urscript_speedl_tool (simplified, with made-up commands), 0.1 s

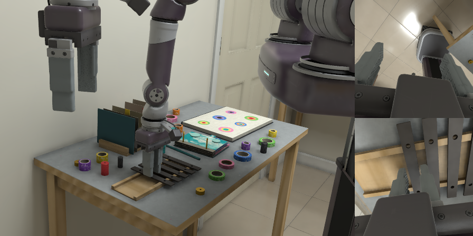R -40 482 965, 0 100 0, 61 0 79, 22. L -138 154 546, 0 100 0, 8 0 100, 94. Base. Camera 515, 2 32 95, 100 -6 0

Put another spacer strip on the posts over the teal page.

right: speedl(in_tool([0.001, 0.000, 0.020, 0.00, 0.00, 0.00]), a=5)
right: rq_move(194)
left: speedl(in_tool([0.000, 0.000, 0.000, 0.00, 0.00, 0.00]), a=5)
left: rq_move(0)
set_base([0.000, 0.000, 0.00])
